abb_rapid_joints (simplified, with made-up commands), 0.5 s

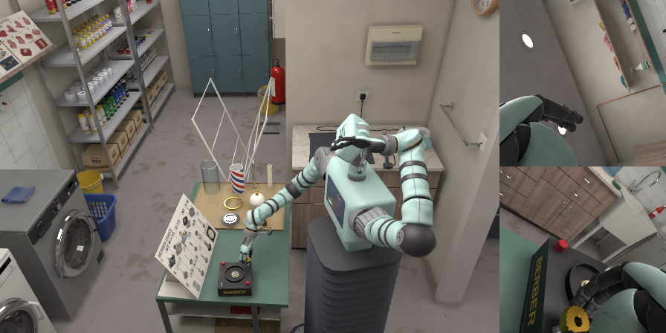R joints 18 30 -34 101 58 -72 15, 420 -116 956, 0 0 -100, 70 71 0, 22, tips 13 22 104, 20 56 105, 5 57 105. L joints 160 92 -54 125 138 -133 52, 154 257 1711, 81 54 -21, -58 69 -44, 81, tips 13 10 103, 18 -89 104, 3 -90 105. Torso joints 443. Base. Camera 545 1124 2340, -11 -81 -57, -98 17 -6
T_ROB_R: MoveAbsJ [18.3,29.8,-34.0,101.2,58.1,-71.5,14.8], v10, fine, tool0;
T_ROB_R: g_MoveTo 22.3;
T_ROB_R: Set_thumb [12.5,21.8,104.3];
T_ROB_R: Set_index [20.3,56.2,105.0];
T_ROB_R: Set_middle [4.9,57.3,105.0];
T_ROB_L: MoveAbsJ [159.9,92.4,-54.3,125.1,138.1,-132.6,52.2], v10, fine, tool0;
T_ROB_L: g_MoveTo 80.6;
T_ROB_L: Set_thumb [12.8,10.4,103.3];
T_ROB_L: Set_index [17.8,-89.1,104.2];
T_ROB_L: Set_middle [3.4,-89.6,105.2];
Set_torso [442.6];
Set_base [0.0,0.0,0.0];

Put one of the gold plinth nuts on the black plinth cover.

T_ROB_R: MoveAbsJ [17.7,29.2,-34.6,99.3,56.9,-69.2,13.1], v30, fine, tool0;
T_ROB_R: g_MoveTo 7.6;
T_ROB_R: Set_thumb [13.2,37.7,99.5];
T_ROB_R: Set_index [18.8,49.4,103.1];
T_ROB_R: Set_middle [4.8,49.1,102.0];
T_ROB_L: Set_thumb [12.7,10.3,103.3];
T_ROB_L: Set_index [17.8,-89.0,104.3];
Set_base [0.1,0.1,0.0];
